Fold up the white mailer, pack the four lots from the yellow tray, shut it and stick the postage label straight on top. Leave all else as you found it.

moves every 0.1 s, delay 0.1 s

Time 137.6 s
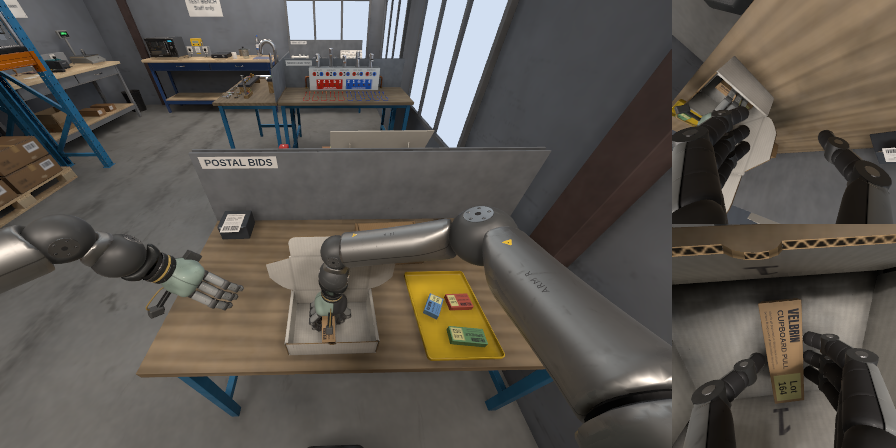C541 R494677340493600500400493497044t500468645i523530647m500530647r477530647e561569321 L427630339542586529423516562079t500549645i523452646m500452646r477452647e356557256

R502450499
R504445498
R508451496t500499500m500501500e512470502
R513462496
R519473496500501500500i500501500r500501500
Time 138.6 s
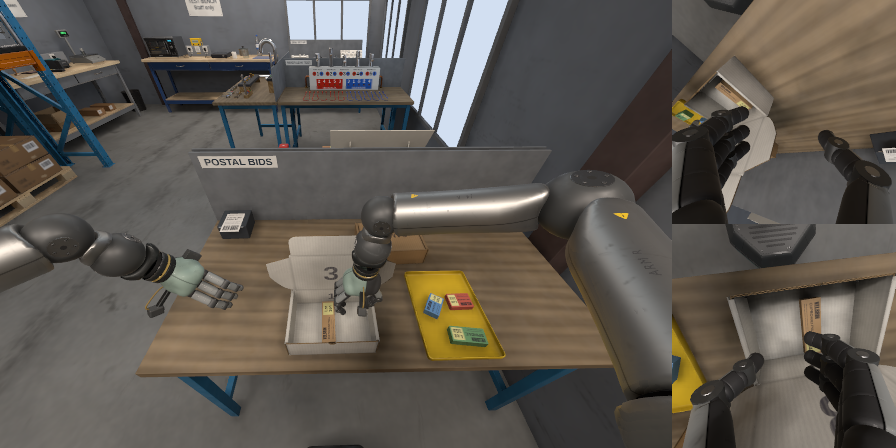C541 R516646336489599502401489504047t500467645i523532647m500531647r477531647e586551317 L427630339542586529423516562079t500549645i523452646m500452646r477452647e356557256

R563494491500505502500t500499500i500501500m500501500r500501500e558496468
R562496492500506502500t500497500i500503500m500503500r500503500e555500463
R559497494500509503500e552501459
R545499496499515502500
R529500498498522501500
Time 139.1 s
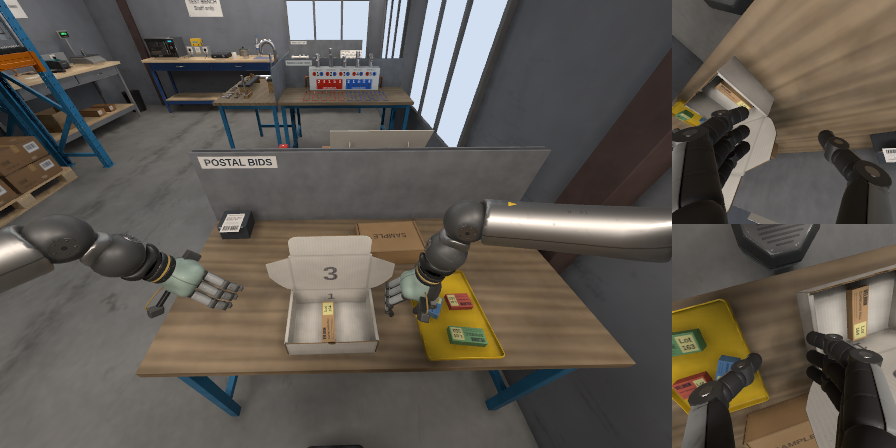C541 R547644333484599505403484518052t500465645i523534647m500534647r477534647e617549298 L426630339542586529423516562079t500549645i523452646m500452646r477452647e356557256

R520502498497525500500
R518502499497525500500
R518502499496526500500
R519503498496525500500
R519504498497525501500e506501490
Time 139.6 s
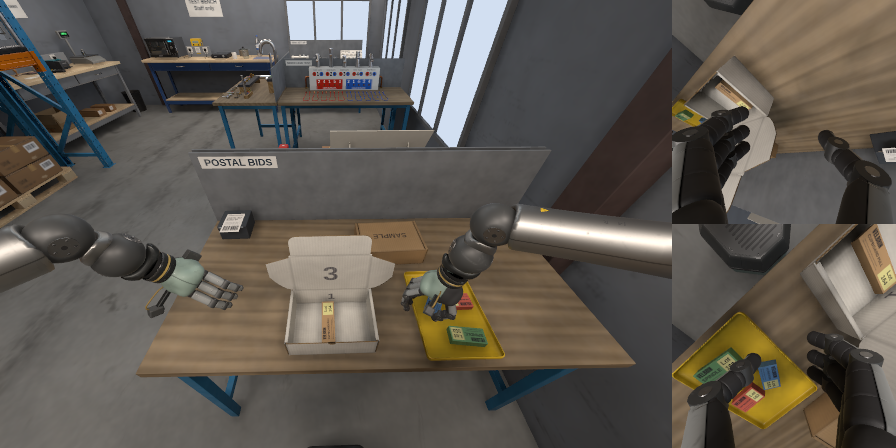C541 R558645332486599506422485561053t500464645i523535647m500535647r477534647e626552290 L426630339542586529423516562079t500549645i523452646m500452646r477452647e356557256

R518504499497526501500
R518504499497526500500
R518504498497525500500
R519505498497525501500
R522506498497525500500
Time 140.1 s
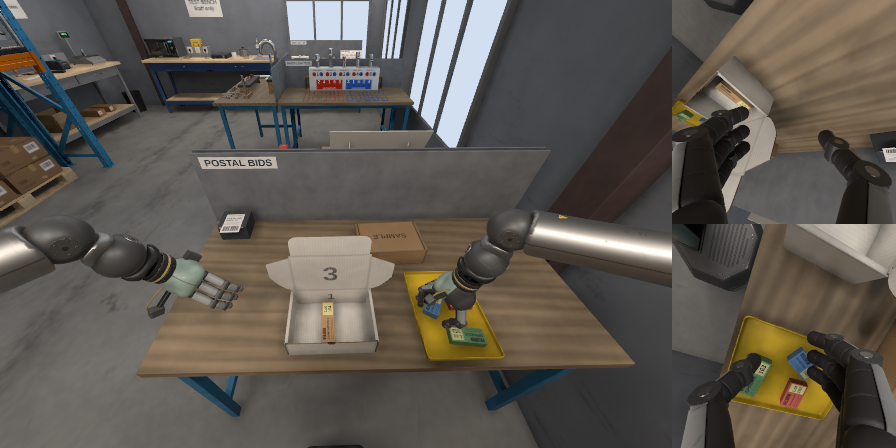C541 R568648332488599506459489591053t500464645i523535647m500535647r477534647e630553284 L426630339542586529423516562079t500549645i523452646m500452646r477452647e356557256

R535510497496525497500
R549516495496524494500
R558522493495523493500e508502487
R554523492495520493500
R534514495497513495500
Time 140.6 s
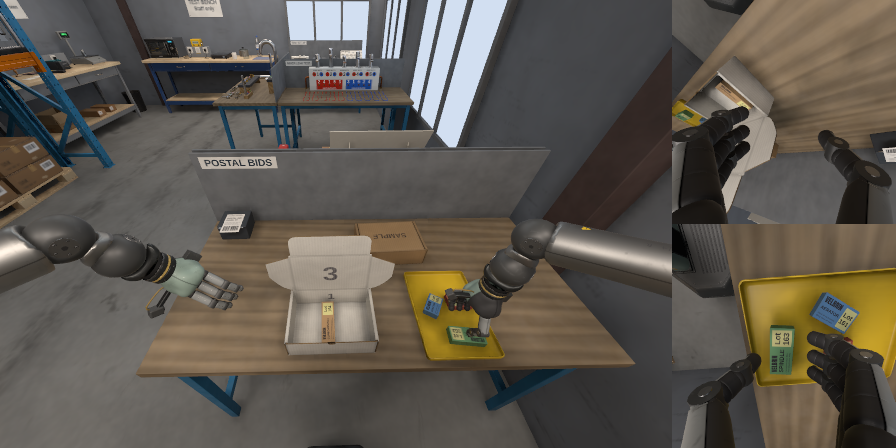C541 R591657330497600502502498600053t500464645i523535647m500535647r477534647e634555276 L426630339542586529423516562079t500549645i523452646m500452646r477452647e356557256

R512505497
hold
hold
hold
hold
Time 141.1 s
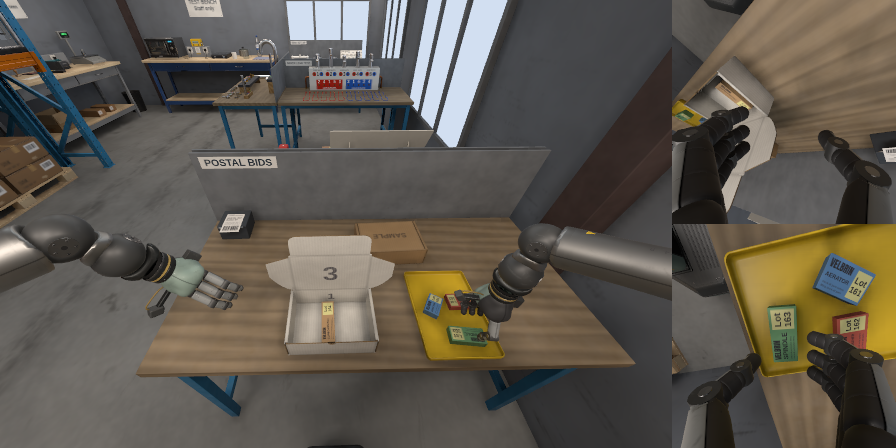C541 R597659329500600500510500600053t500464645i523535647m500535647r477534647e635556275 L426630339542586529423516562079t500549645i523452646m500452646r477452647e356557256

R499499499
hold
R499499500
hold
hold
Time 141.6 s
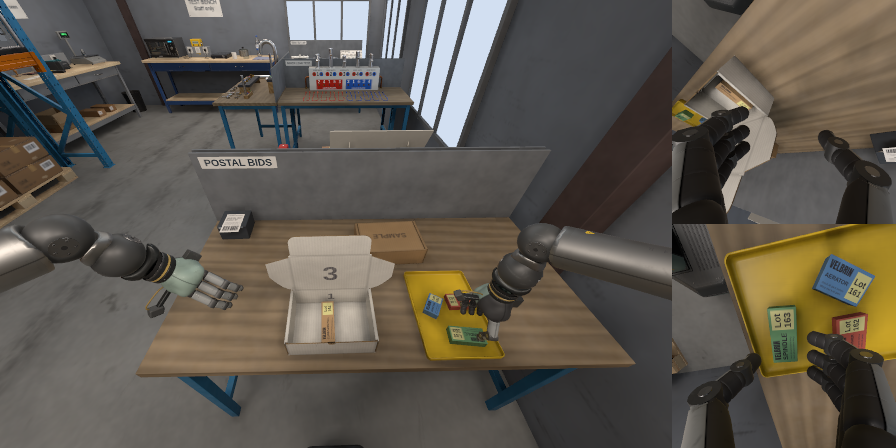C541 R597659329500600500510500600053t500464645i523535647m500535647r477534647e635556275 L426630339542586529423516562079t500549645i523452646m500452646r477452647e356557256

hold
R496511498500491500500t500497500i500503500m500503500r500503500
R492522498500483500500t500498500i500501500m500501500r500501500
R493525498500483500500t500496500i500504500m500504500r500504500
R496520498500488501500
R499518498500493501500
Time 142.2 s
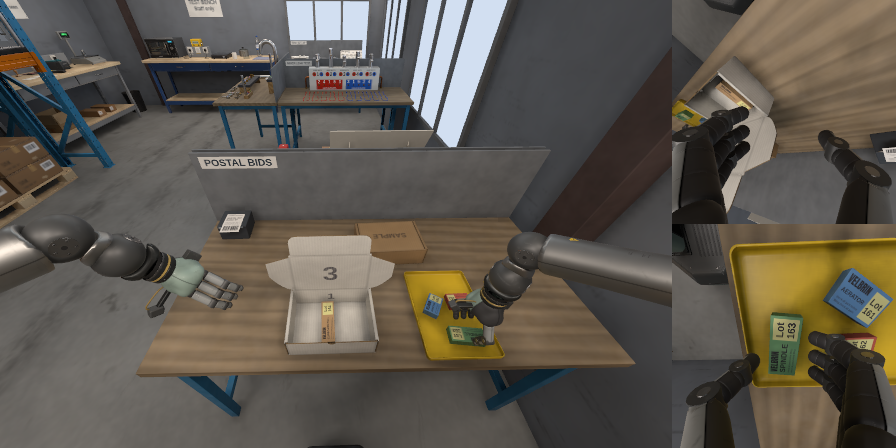C541 R594667329500600500492500600056t500462645i523536647m500536647r477536647e633559278 L426630339542586529423516562079t500549645i523452646m500452646r477452647e356557256

R500515499501498500500
R500509502
R499503504
R499501505
R499502503
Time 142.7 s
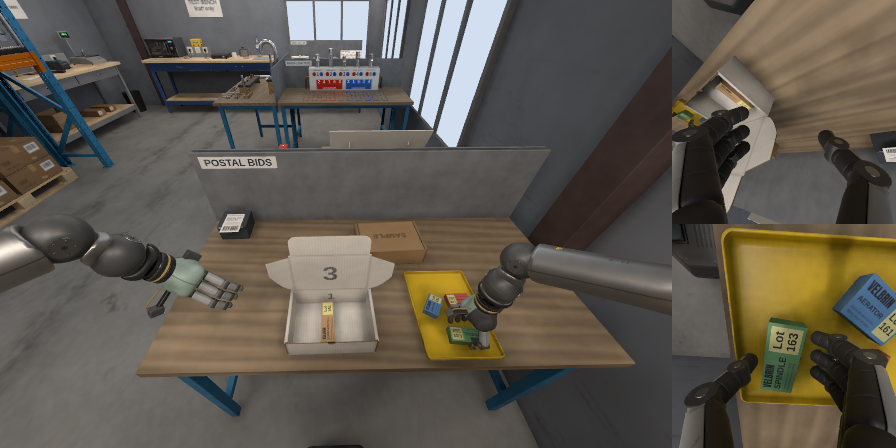C541 R594673330500600500486500599061t500460645i523539647m500539647r477538647e631562280 L426630339542586529423516562079t500549645i523452646m500452646r477452647e356557256

R500503501
R500504500
R500505499
R500506499t500502500i500498500m500498500r500498500
Rt500506500i500495500m500495500r500495500
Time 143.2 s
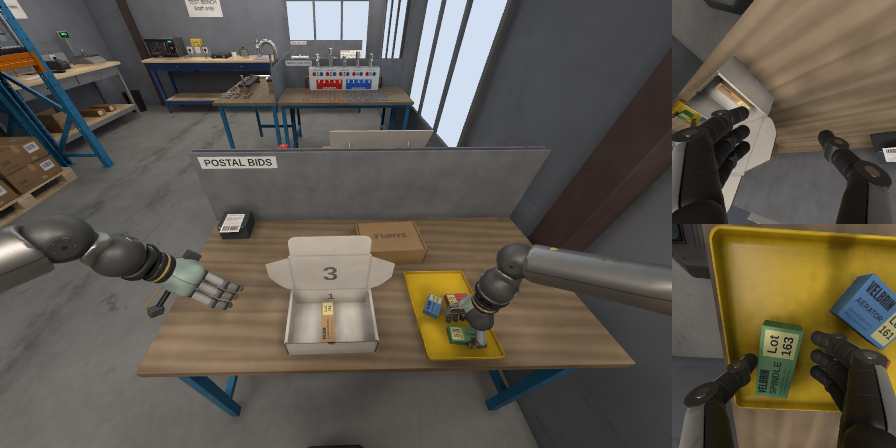C541 R594675331500600500486500599061t500460645i523539647m500539647r477538647e631563282 L426630339542586529423516562079t500549645i523452646m500452646r477452647e356557256

Rt500509500i500491500m500491500r500491500
Ri500489500m500489500r500489500
Rt500501500i500500499m500501500r500500499
Rt500505498i500500499m500501499r500500499
Rt500511497i500497499m500500499r500499499
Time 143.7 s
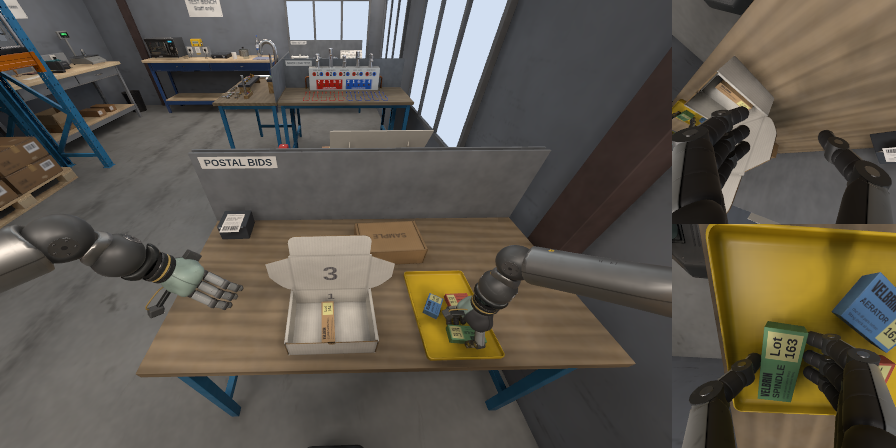C541 R594677331500600500486500599047t500465646i523532647m500530647r477529647e630563282 L426630339542586529423516562079t500549645i523452646m500452646r477452647e356557256

Rt500514496i500494499m500495499r500495499
Ri500493499
Rt500512497i500487498m500492499r500493499
Ri500486498m500491499
Rt500512498
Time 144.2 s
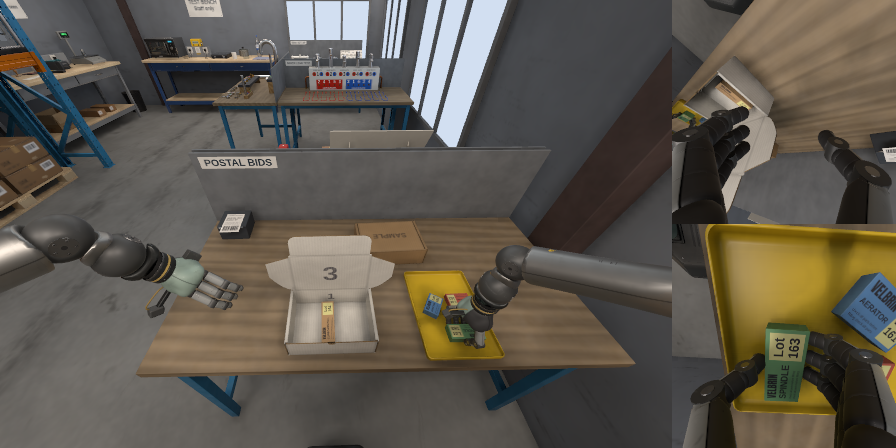C541 R594677331500600500486500599041t500471644i523533646m500530646r477527646e630563282 L426630339542586529423516562079t500549645i523452646m500452646r477452647e356557256

hold
R500497499
R500486499t500514497
R498471499500499500500
R488457499501494502500e506482493
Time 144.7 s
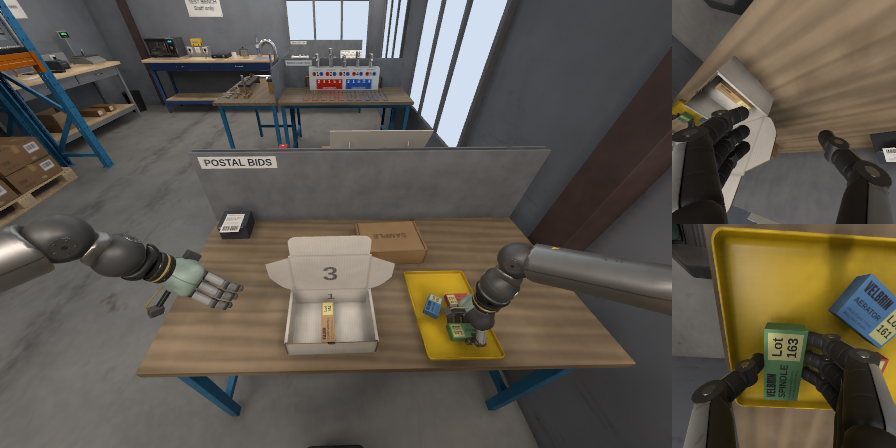C541 R594673331500600500486500599041t500470645i523532646m500529646r477526646e631562281 L426630339542586529423516562079t500549645i523452646m500452646r477452647e356557256

R476448498503488504500e505479494
R467452498503482504500
R464463498503479503500
R462473500503476503500
R460476502504474503500
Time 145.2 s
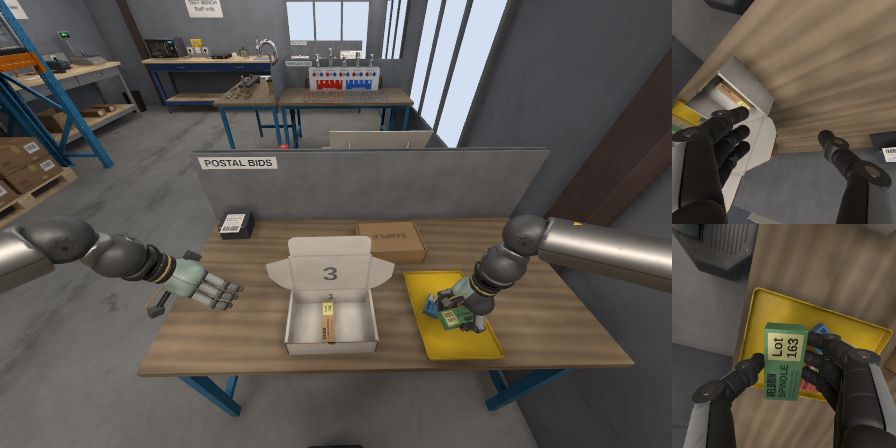C541 R579651331493600505458493590041t500470645i523532647m500529646r477526646e633554279 L426630339542586529423516562079t500549645i523452646m500452646r477452647e356557256

R461483501504474502500
R462488501504474502500e486492520
R467494500503474500500
R472498499502474498500
R474499500502474498500
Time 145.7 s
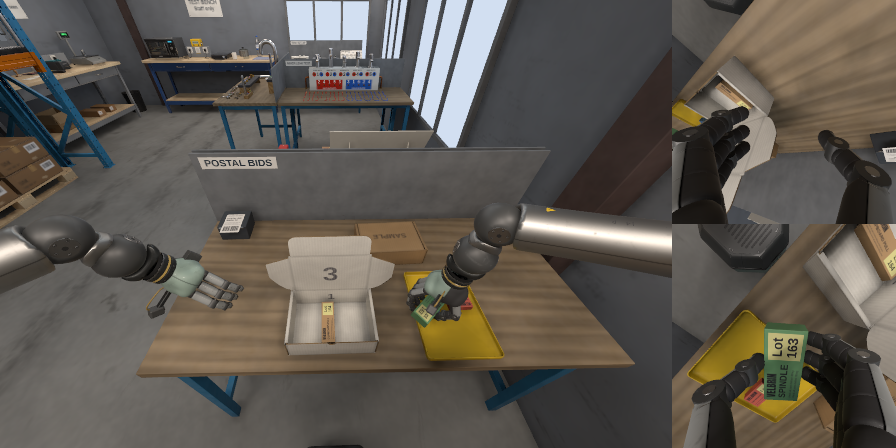C541 R560645332489599507423487563041t500470645i523532647m500529646r477526646e626551289 L426630339542586529423516562079t500549645i523452646m500452646r477452647e356557256

R474499500502474497500
R475499500502474497500
R473499500501474497500
R466499500501478497500e467494527
R458499501501483497500
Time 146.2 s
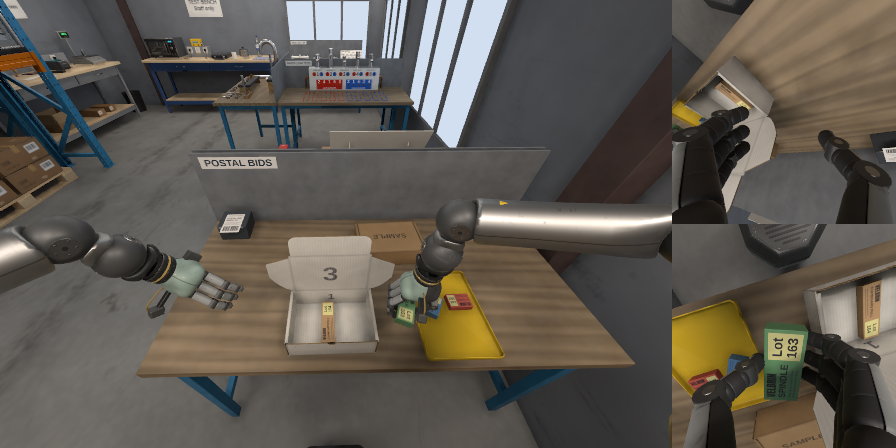C541 R544645332492600504401491515041t500470645i523532647m500529646r477526646e615550300 L426630339542586529423516562079t500549645i523452646m500452646r477452647e356557256

R448501504500489497500
R439504506499494497500
R436506508498497497500e430502530
R435507509498498498500e425494523
R436508511499498498500e425496516
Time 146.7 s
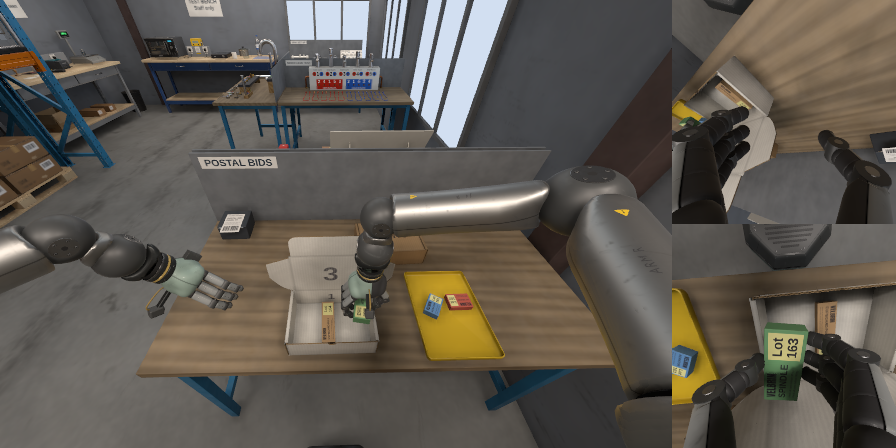C541 R514647336497600501400497499041t500470645i523532647m500529646r477526646e586549317 L426630339542586529423516562079t500549645i523452646m500452646r477452647e356558256

R440508511500497498500e430504509
R464504505e458504503
Le501503503
R503498500
hold
